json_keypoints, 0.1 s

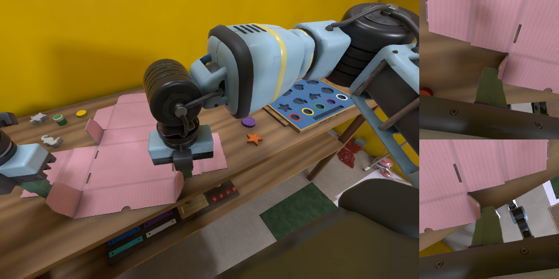R 427 -69 64, 0 0 -100, -26 -97 0, 0. L 502 216 64, 1 0 -100, -25 -97 0, 0. Base. Head -24 48. Camera 217 -32 404, 61 -27 -74, -41 -91 0
{"right": {"points": [426.7, -68.7, 183.8, 429.8, -59.6, 63.8, 424.7, -78.9, 63.8]}, "left": {"points": [501.7, 216.0, 183.9, 499.9, 206.4, 63.9, 505.0, 225.7, 63.9]}, "base": [0.0, 0.0, 0.000], "head": [-0.418, 0.837]}

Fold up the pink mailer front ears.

{"right": {"points": [435.1, -36.6, 186.4, 438.5, -27.3, 66.4, 433.4, -46.6, 66.4]}, "left": {"points": [493.8, 183.4, 186.1, 491.7, 173.5, 66.1, 496.8, 192.9, 66.1]}, "base": [0.0, 0.1, 0.000]}
